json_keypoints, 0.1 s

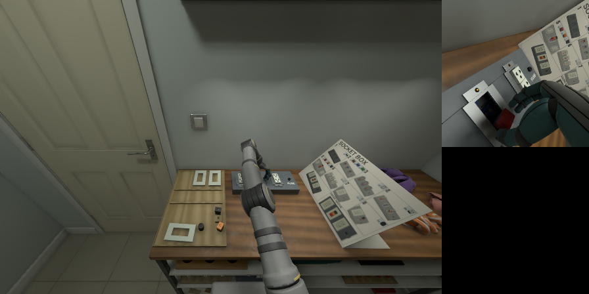R 602 -63 76, -17 10 -98, 2 -99 -11, 38, tips 13 14 104, 20 64 106, 5 65 105. Base. Camera 29 158 677, 82 0 -57, 0 -100 0
{"arm": {"points": [622.1, -75.8, 193.1, 601.1, -34.7, 78.7, 602.4, -91.8, 72.3], "thumb": [13.2, 14.5, 104.5], "index": [20.0, 64.4, 105.6], "middle": [5.2, 64.8, 105.3]}, "base": [0.0, 0.0, 0.000]}

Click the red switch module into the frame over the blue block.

{"arm": {"points": [622.7, -80.3, 184.3, 600.5, -35.4, 71.5, 602.0, -92.5, 63.2], "thumb": [13.3, 14.6, 104.5], "index": [19.9, 63.6, 105.7], "middle": [5.2, 65.4, 105.4]}, "base": [0.0, 0.1, 0.000]}
